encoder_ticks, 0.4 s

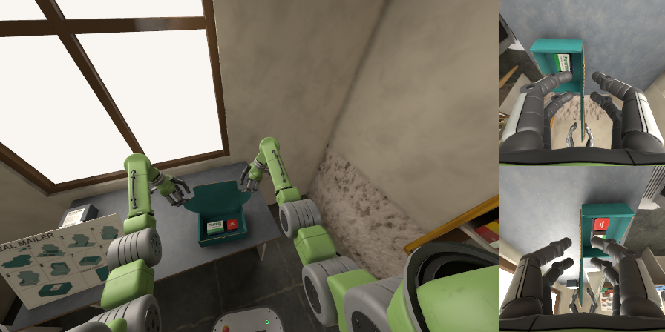R joints -3 25 45 30 67 -123 -134, 623 -67 232, -3 41 -91, -100 -7 0, 28, tips 18 -22 146, 18 21 147, -18 22 147, -18 -22 147. L joints 14 20 46 37 74 -134 -134, 603 227 232, 2 -40 -92, 100 7 0, 29, tips 18 23 146, 18 -22 146, -18 -22 146, -18 22 146. Torso joints 818. Base. Camera 114 -12 887, 70 -10 -71, -14 -99 0
2014,2332,2560,2386,2809,649,518,28,18,-22,146,18,21,147,-18,22,147,-18,-22,147,2210,2273,2577,2464,2892,520,519,29,18,23,146,18,-22,146,-18,-22,146,-18,22,146,818,0,0,2048

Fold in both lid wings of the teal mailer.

2015,2330,2561,2387,2810,650,517,28,18,-22,147,18,22,147,-18,22,147,-18,-22,147,2208,2272,2575,2466,2890,523,518,29,18,23,146,18,-23,146,-18,-22,146,-18,23,146,818,0,0,2048
